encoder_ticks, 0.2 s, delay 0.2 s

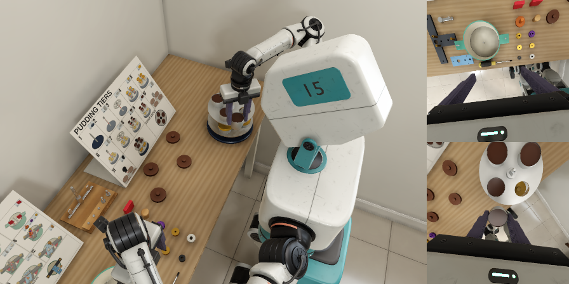R joints 129 61 -108 128 -66 91 -65, 332 -239 183, 0 1 -100, -77 -63 -1, 52. L joints 130 75 -98 110 112 -115 39, 346 379 262, 0 0 -100, 0 -100 0, 128. Torso joints 300. Base. Camera 110 541 1123, 22 -55 -80, -92 -38 1
3511,2743,818,3501,1299,3086,1306,52,3527,2904,938,3305,3319,738,2497,128,300,0,0,2048

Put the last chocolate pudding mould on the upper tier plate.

3515,2911,825,3463,1243,3203,1136,42,3527,2904,938,3305,3319,738,2497,128,300,0,0,2048
